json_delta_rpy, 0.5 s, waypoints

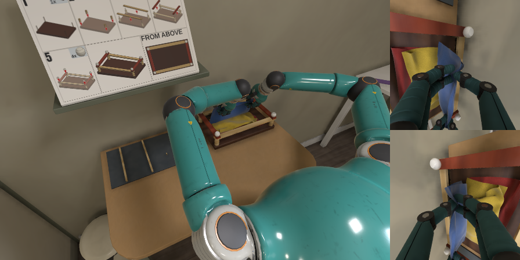R 649 -218 115, 56 2 -83, -82 -6 -56, 0, tips 0 -5 147, 12 6 148, -12 6 147. L 647 -53 128, 60 2 -80, 80 4 60, 0, tips 0 5 143, 12 -8 145, -12 -9 145. Base. Camera -29 322 719, 68 -24 -69, -36 -93 -3

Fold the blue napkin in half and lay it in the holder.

{"right": {"position": {"x": 5.6, "y": 0.5, "z": 0.4}, "rotation": {"roll": -0.1, "pitch": -1.5, "yaw": 0.0}, "thumb": {"thumb_x": 0.0, "thumb_y": 17.1, "thumb_z": -8.6}, "index": {"index_x": 0.0, "index_y": -14.6, "index_z": -6.7}, "middle": {"middle_x": 0.0, "middle_y": -12.1, "middle_z": -5.4}}, "left": {"position": {"x": 9.8, "y": 0.1, "z": 1.3}, "rotation": {"roll": 0.2, "pitch": -2.6, "yaw": 0.0}, "thumb": {"thumb_x": 0.0, "thumb_y": -6.2, "thumb_z": -2.9}, "index": {"index_x": 0.0, "index_y": 5.7, "index_z": -2.2}, "middle": {"middle_x": 0.0, "middle_y": 6.5, "middle_z": -2.6}}, "base": {"forward": -0.1, "left": 0.0, "turn_left": 0.0}}
